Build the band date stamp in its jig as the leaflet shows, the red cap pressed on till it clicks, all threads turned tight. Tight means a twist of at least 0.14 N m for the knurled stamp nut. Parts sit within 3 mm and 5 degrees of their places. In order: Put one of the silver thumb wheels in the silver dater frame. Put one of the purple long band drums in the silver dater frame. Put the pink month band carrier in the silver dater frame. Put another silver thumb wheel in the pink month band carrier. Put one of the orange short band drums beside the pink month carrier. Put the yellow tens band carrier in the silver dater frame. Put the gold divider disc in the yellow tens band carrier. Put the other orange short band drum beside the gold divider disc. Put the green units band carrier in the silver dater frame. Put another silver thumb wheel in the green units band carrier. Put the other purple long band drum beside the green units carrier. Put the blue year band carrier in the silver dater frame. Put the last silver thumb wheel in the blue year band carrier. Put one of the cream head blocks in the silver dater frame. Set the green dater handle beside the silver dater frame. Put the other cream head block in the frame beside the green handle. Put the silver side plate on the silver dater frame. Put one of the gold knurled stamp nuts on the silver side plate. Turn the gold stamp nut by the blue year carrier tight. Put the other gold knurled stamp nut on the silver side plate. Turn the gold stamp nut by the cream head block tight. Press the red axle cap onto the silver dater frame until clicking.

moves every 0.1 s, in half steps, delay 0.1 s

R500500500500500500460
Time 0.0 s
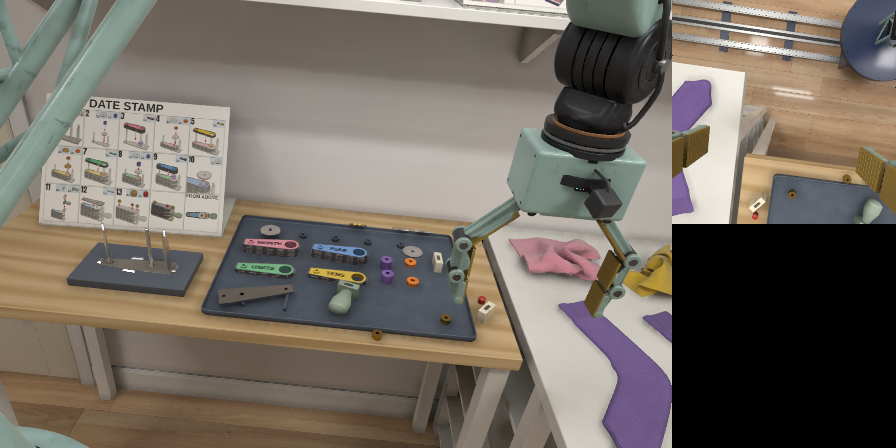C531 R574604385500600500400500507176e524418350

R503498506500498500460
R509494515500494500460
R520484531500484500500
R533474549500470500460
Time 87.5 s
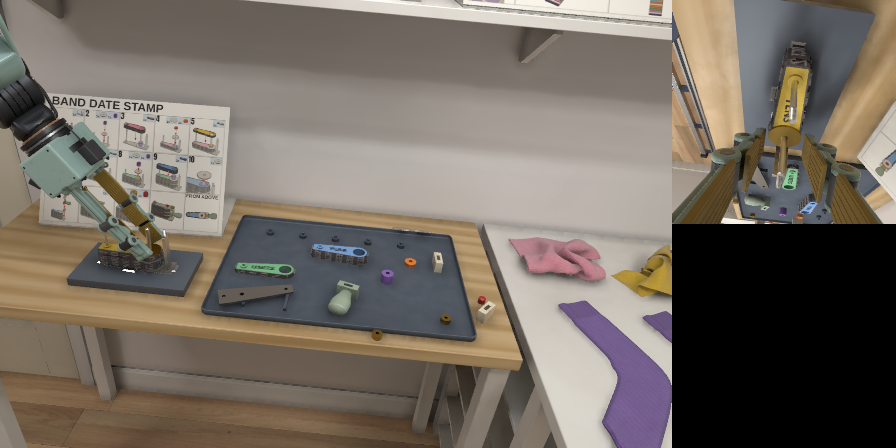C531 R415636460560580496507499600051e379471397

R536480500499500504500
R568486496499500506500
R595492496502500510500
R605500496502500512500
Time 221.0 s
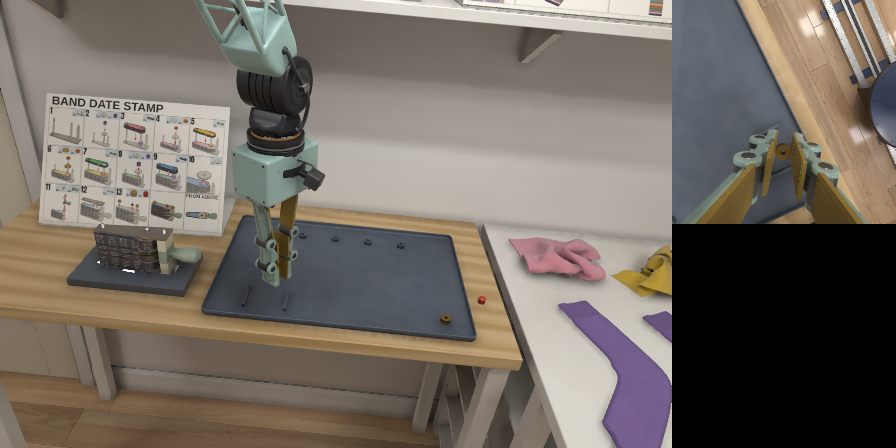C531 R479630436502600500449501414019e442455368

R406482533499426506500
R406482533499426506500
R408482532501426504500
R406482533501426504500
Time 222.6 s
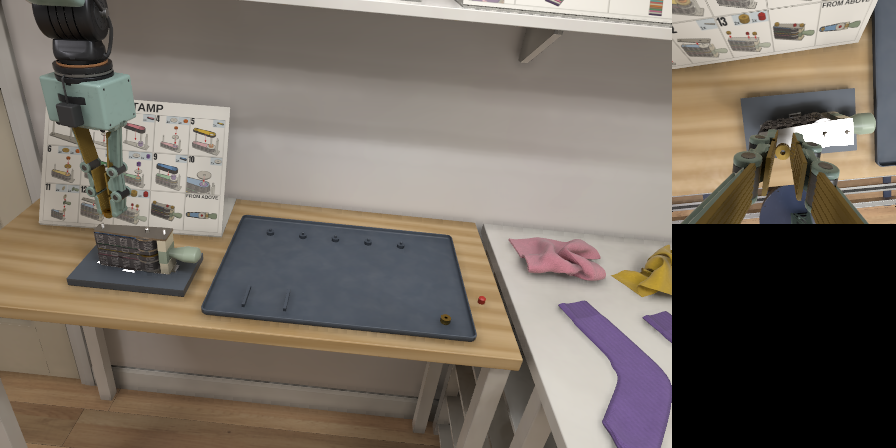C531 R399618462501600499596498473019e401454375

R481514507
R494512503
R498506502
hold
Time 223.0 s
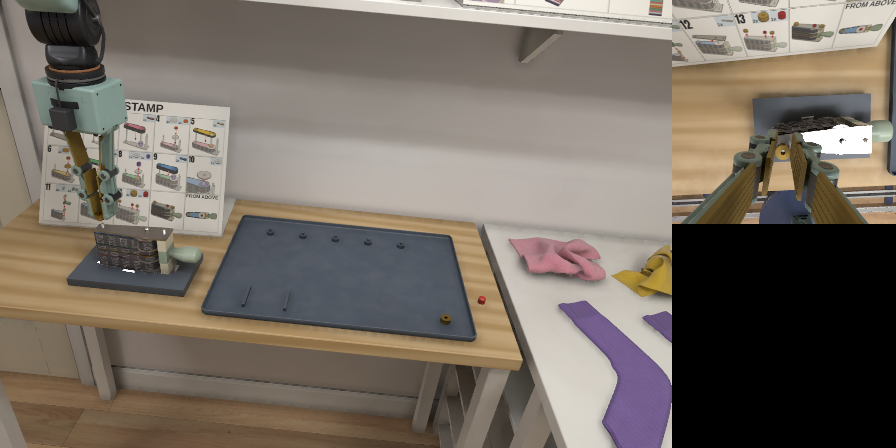C531 R397620463500600500597500475019e400455377

hold
hold
R500504500
R500508500
R502510500
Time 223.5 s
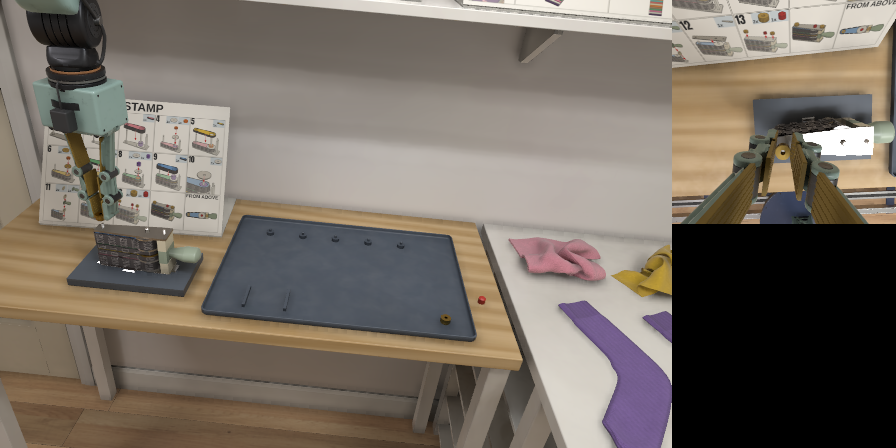C531 R397621464500600500597500474019e400455378

R502508500
R500506500
R500506500
R500506498
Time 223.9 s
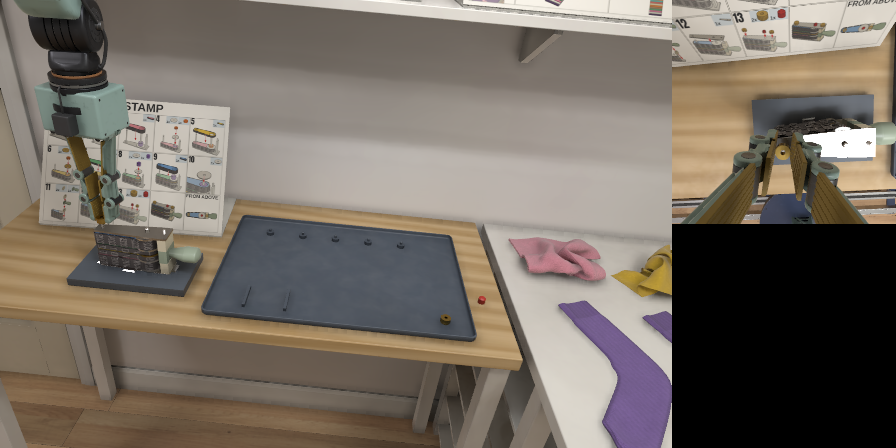C531 R397622464500600500597500474019e400456379

hold
R500504500
R500506500
R500506500
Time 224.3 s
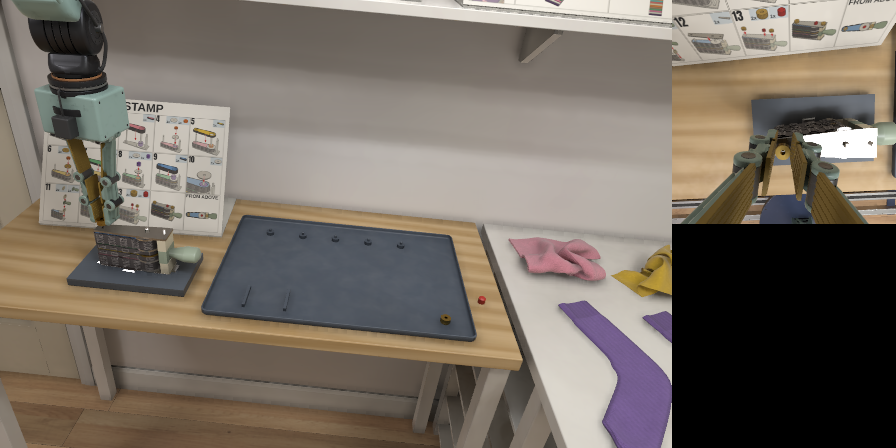C531 R397624463500600500597500474019e400456380

R500504500
R500504500
R500504500
R500506500
hold
R500500500
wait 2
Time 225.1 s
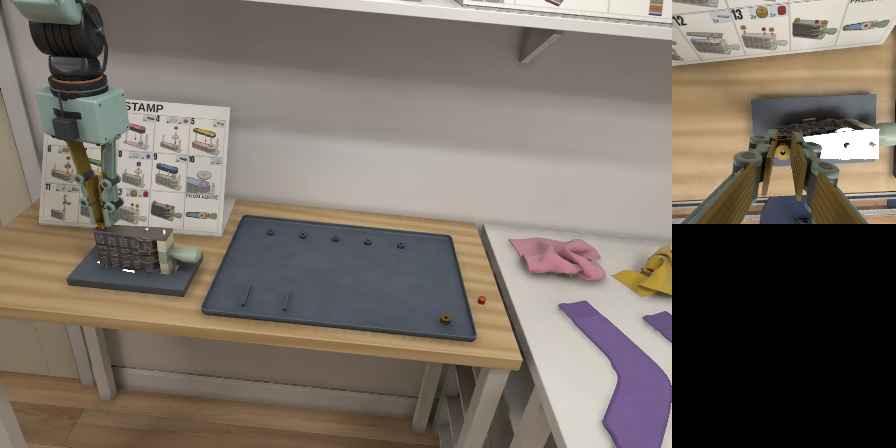C531 R397624463500600500597500474019e400457380

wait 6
R502500500500506500500
R504500499500534500500
R506500499500562500500
R506500497500576500500
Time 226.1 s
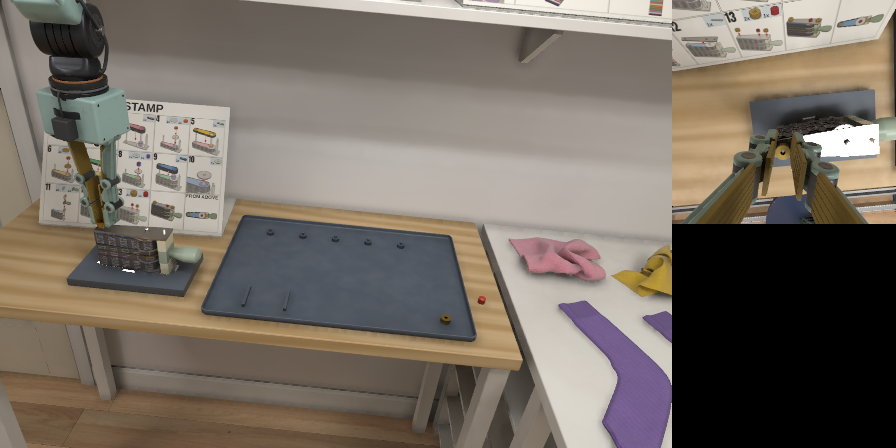C531 R397624463500600500591500458019e400457380

R505500495502578500500
R505500495502578500500
R503500495500578500500
R503500493500578500500
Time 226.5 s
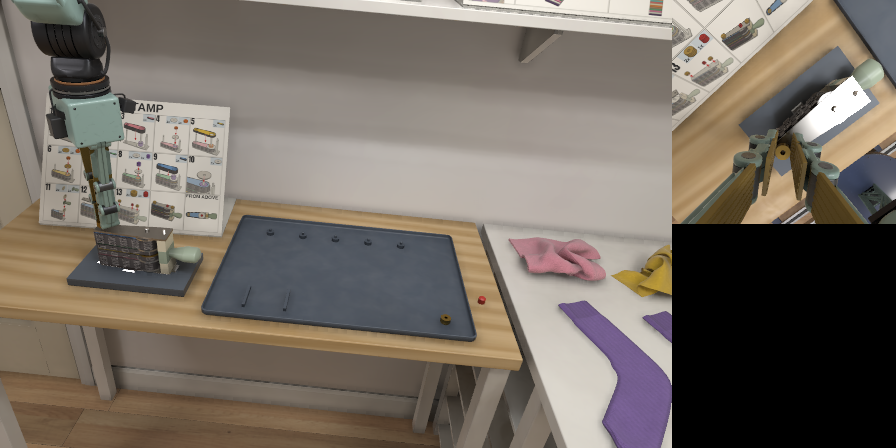C531 R398624462500600501558500418019e400456379

R501500494500578500500
R501500492500578500500
R501502494498578500500
R499500492500578500500
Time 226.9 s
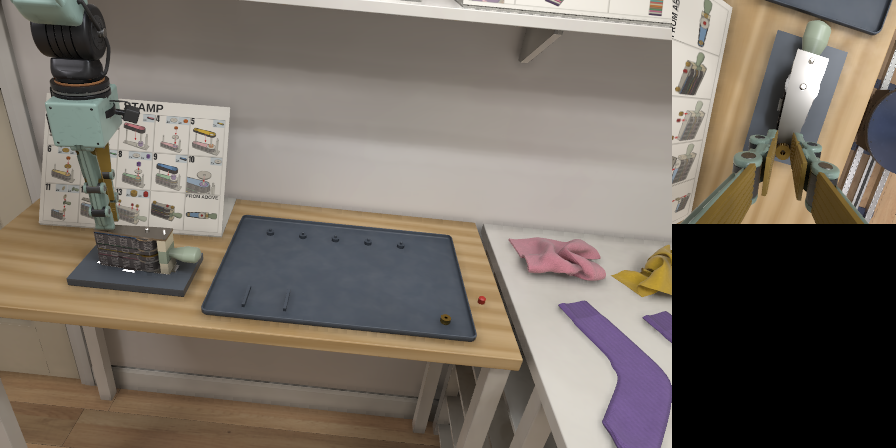C531 R399624461500600500502500400019e401455378

R497502492500578500500
R497502492500578500500
R497502494498578502500
R495502497498578502500
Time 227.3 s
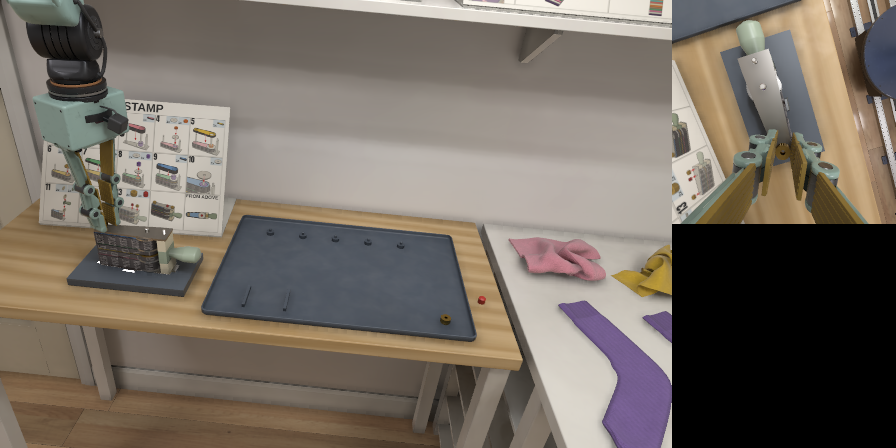C531 R398624460500600501445501417019e400455377

R493502497500580500500
R493502497500580500500
R493502497500578502500
R494502499500578502500
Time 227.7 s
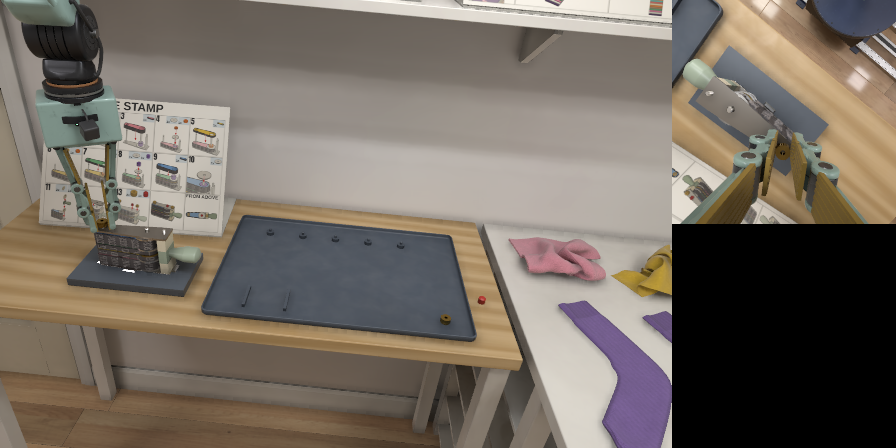C531 R397624459501600500407501463019e400455377

R494502499500578502500
R494502501500578502500
R494502503500578502500
R494502503500578502500
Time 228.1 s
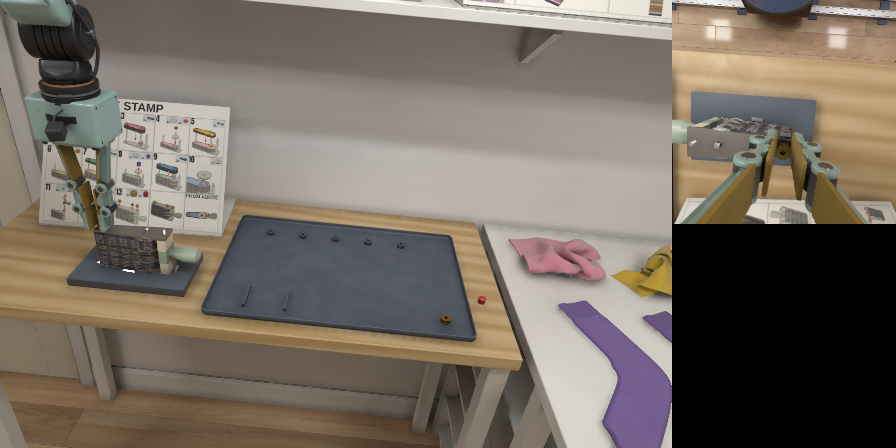C531 R395625459501600500404501529019e399455377

R495502505500580502500
R495502505500580502500
R495502505500578502500
R497502507500578502500
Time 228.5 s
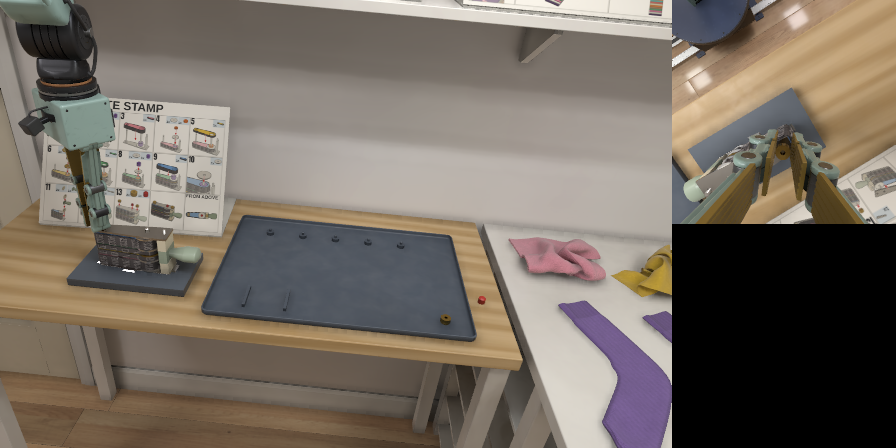C531 R394625459501600500432501573019e398455377

R497502507500578502500
R499502506502578502500
R499502506502580500500
R501502508500580500500
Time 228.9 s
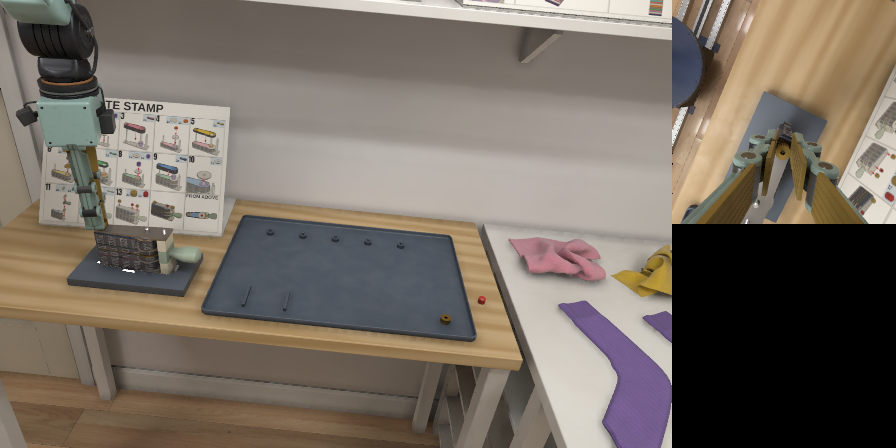C531 R394625461500600500493500600019e398456379

R501502508500578500500
R503502506502578500500
R503502506502578500500
R505502505502578500500
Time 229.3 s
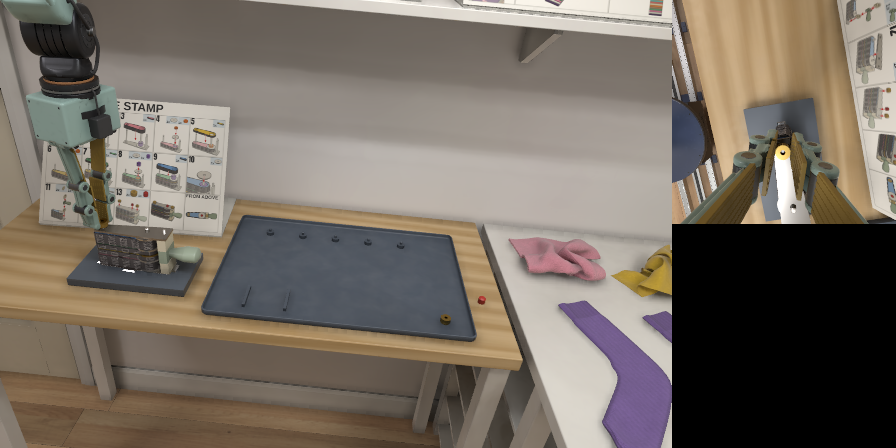C531 R394625462500600500544500590019e398456379

R505502505500578500500
R507502503500578500500
R507502503500574500500
R504502501502546500500
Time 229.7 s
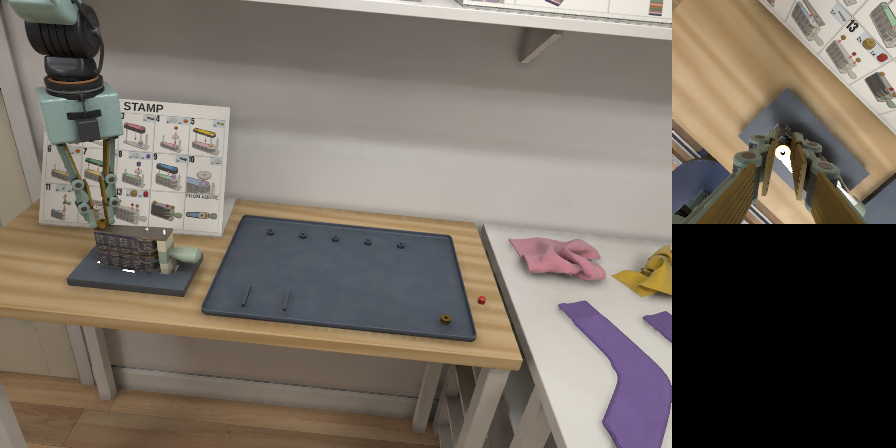C531 R395625463500600499587501549019e399457380

hold
hold
hold
R500502500500500500510
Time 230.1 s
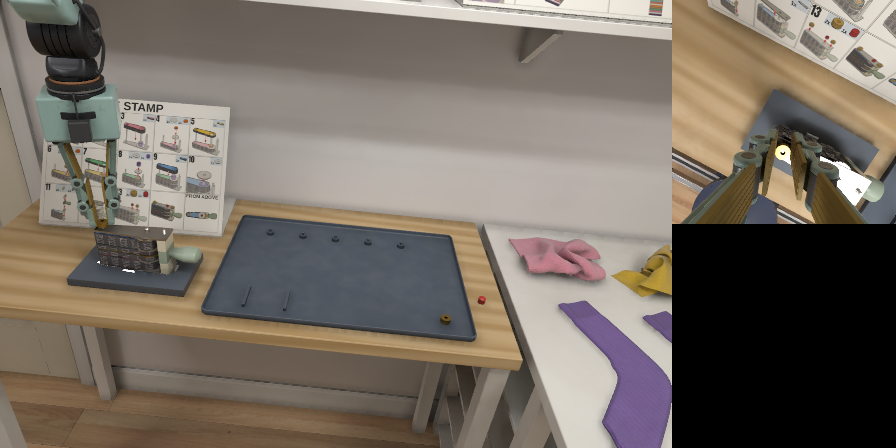C531 R395625464500600500595500530019e399457380

R500502500500500500507
hold
R500502500500492500500
R500500498500466500500
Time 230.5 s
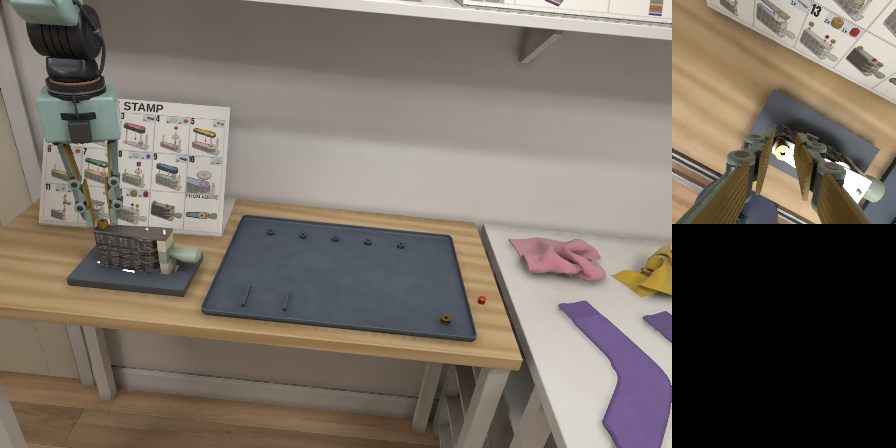C531 R395625463500600500595500532029e399457380

R497498494500438500500
R497498492500424500500
R497498494500420500500
R499500496500422500500
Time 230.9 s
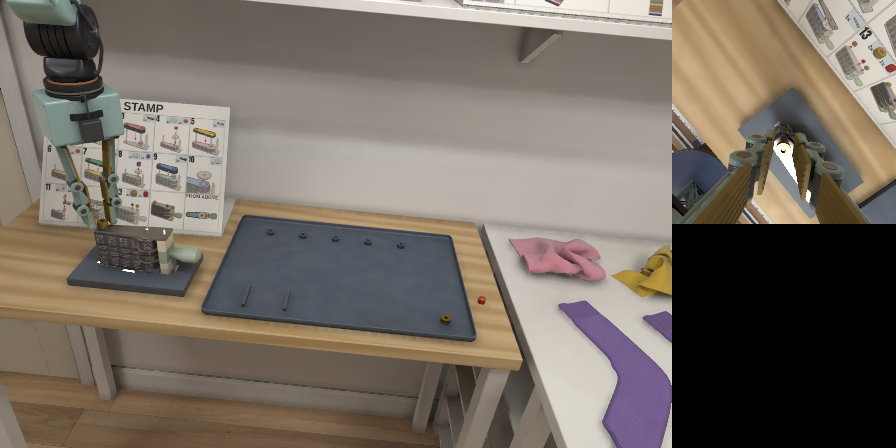C531 R395625462500600500571500571026e399456379

R501500494500422500500
R503500495500420500500
R504500497500422498500
R504500497500422498500
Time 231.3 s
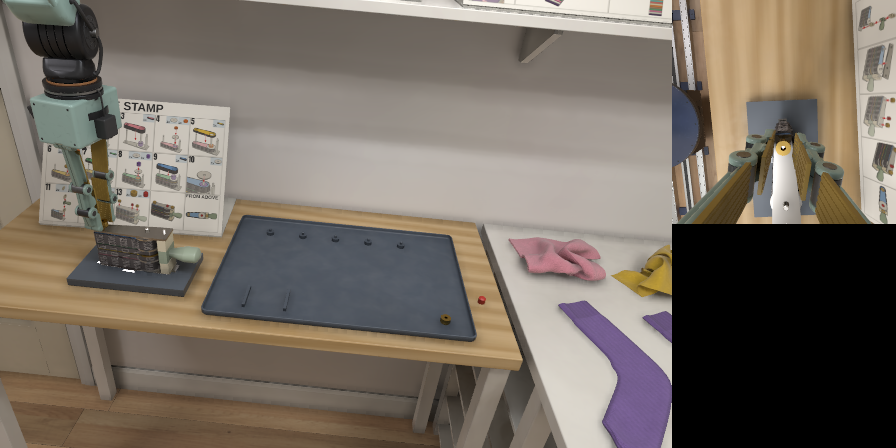C531 R395625461500600500511500599026e399456378

R504498497500420500500
R504498499500420500500
R504500501500422500500
R502500500500422500500
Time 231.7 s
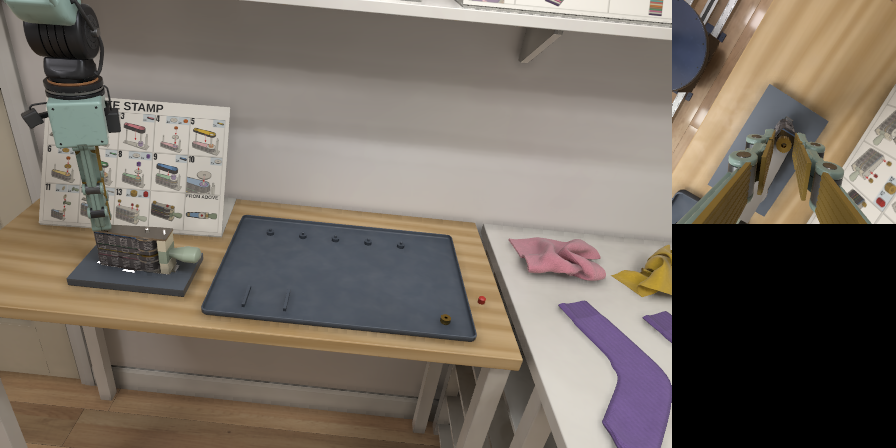C531 R396624461500600500452500588026e399455378

R502500500500422500500
R500500500500422498500
R500500500500422498500
R498500500500420500500
